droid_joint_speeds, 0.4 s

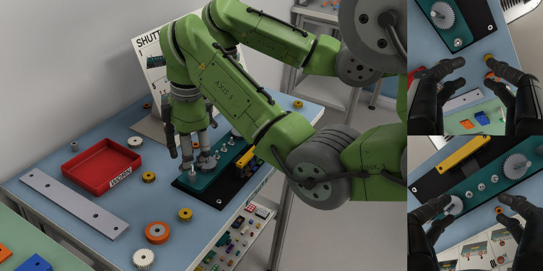R joints -15 -17 72 51 67 -148 18, 444 -73 985, -14 8 -99, 51 86 -1, 68, tips 18 -42 145, 18 41 143, -18 43 145, -18 -43 145. L joints -10 -36 78 72 62 -151 43, 411 140 1014, 1 0 -100, -87 50 0, 30, tips 18 23 146, 18 -23 147, -18 -23 146, -18 22 146. Torso joints 824. Base. Camera 35 637 1530, 45 -67 -59, -82 -57 2

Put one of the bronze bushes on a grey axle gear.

[-0.06, 0.38, -0.30, -0.17, 0.00, -0.01, -0.41, 0.57, 0.000, 0.008, -0.010, 0.000, -0.016, -0.022, 0.000, -0.018, -0.024, 0.000, 0.018, -0.024, 0.00, 0.00, 0.00, 0.00, 0.00, 0.00, 0.00, 0.76, 0.000, 0.000, 0.000, 0.000, 0.000, 0.000, 0.000, 0.000, 0.000, 0.000, 0.000, 0.000, 0.000, 0.000, 0.000, 0.000]
